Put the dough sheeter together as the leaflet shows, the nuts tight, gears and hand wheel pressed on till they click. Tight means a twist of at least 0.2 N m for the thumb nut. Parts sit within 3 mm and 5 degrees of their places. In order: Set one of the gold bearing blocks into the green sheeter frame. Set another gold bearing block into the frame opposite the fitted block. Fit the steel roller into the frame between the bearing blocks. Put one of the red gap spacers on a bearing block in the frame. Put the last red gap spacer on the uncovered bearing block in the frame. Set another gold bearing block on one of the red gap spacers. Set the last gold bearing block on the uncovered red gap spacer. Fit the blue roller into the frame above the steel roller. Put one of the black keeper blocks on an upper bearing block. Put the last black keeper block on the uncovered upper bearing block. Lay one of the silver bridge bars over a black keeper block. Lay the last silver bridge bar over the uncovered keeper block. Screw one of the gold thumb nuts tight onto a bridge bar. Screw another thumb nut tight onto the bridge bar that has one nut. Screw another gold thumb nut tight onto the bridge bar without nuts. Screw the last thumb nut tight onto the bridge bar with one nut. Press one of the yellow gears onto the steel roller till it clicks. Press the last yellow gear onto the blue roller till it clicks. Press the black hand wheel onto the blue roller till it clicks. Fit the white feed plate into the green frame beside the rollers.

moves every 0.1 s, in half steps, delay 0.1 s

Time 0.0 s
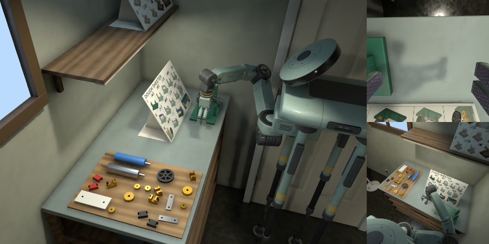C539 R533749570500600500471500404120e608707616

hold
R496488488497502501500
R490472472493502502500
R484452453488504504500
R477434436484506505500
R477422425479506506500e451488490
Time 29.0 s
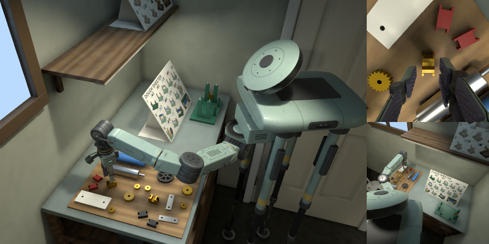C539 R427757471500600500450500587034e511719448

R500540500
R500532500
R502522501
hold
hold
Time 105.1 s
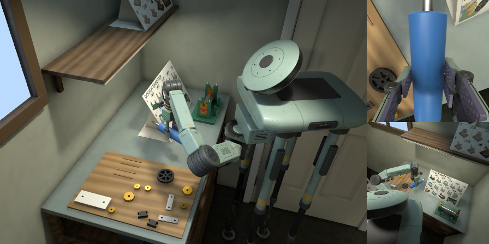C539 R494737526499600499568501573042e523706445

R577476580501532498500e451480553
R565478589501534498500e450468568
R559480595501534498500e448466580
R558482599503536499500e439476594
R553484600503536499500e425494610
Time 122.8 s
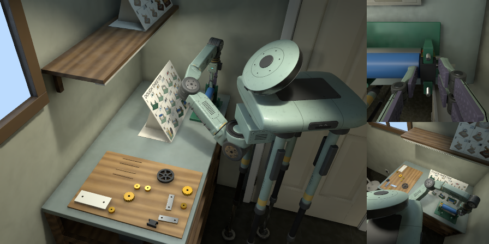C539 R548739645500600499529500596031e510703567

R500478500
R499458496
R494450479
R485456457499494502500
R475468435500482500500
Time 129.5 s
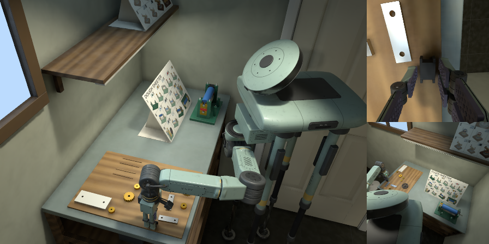C539 R476767423500600500467500406031e566719426

hold
R500500500500500500481
hold
hold
hold
hold
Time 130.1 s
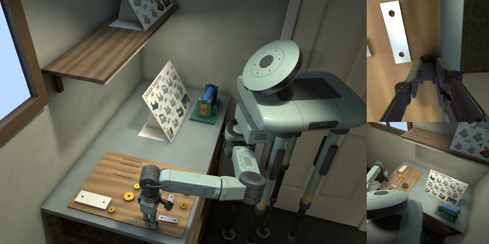C539 R476767423500600500467500406023e566719426

hold
hold
hold
hold
hold
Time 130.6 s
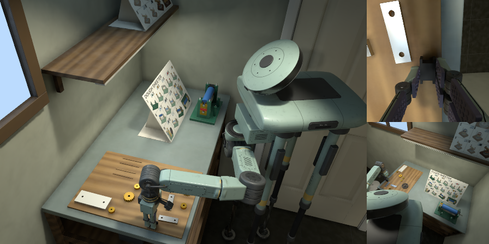C539 R476767423500600500467500406022e566719426

R502480507
R506458515500502500500
R512446534500510500500
R518450552501520498500
R523458564501528498500
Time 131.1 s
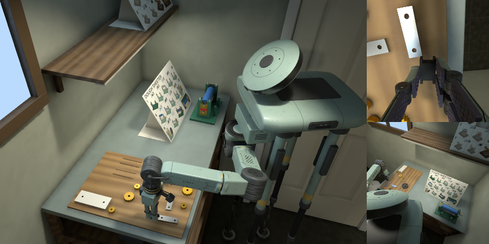C539 R478759428499600500462500407022e566715427

R523468569501534498500
R523476571500538500500
R525480571502540501500e506502500
R526480574503540499500e504502499
R526482574503538499500
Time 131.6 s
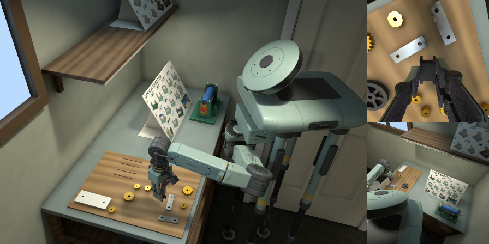C539 R484751447499600500434499425022e570712429

R525484576501536498500
R527484578500538500500
R527486576502538501500e490504499
R527486578503538499500
R527486578501538498500
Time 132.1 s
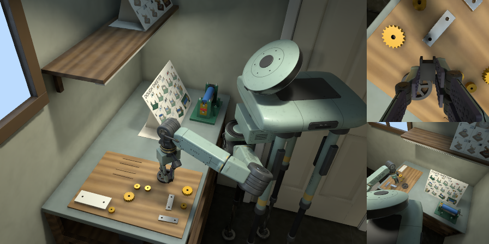C539 R491746469499600500411499455022e568711429

R527486578501538498500
R527486578503538499500
R525486578503538499500
R526486580502538501500e458494507
R525488578500538500500
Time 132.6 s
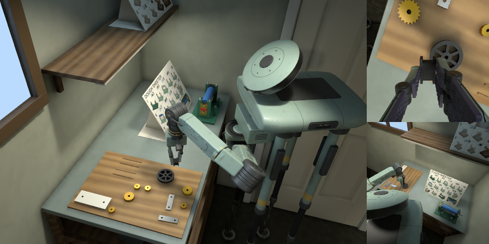C539 R498743489500600499401500485022e563708430

R525488576501538498500
R527488578503538499500
R525488578503536499500
R527488578502538501500
R525488576500538500500e442482529
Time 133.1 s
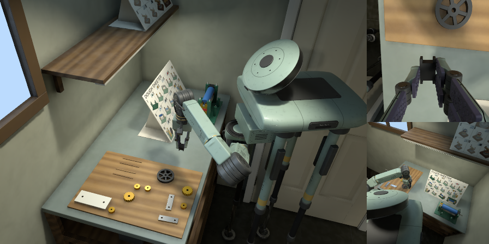C539 R505739511500600500403500524022e548703436

R527488578501538498500e436482534
R525488578501538498500
R524488573502538501500e440480541
R525488576502538501500e419496547
R526488574503536499500e415500554
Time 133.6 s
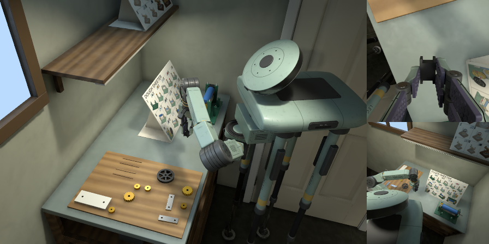C539 R511736530499600499416500554022e534698444

R524488573501538498500e420496562
R524488573500538500500e418502570
R525488571502538501500e427500575
R523488571503536499500e432502579
R525488571501538498500e431506589
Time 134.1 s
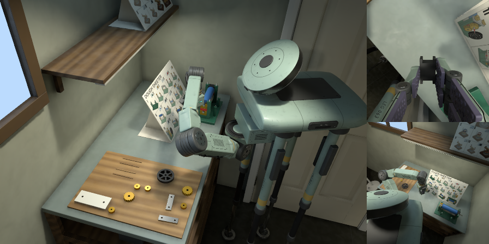C539 R518733550500600500439500579022e512697461

R525488571500538500500e445500589
R523488571502538501500e456498587
R525488571502538501500e453508596
R525490570500538500500e460510596
R523494569500538500500e477500589
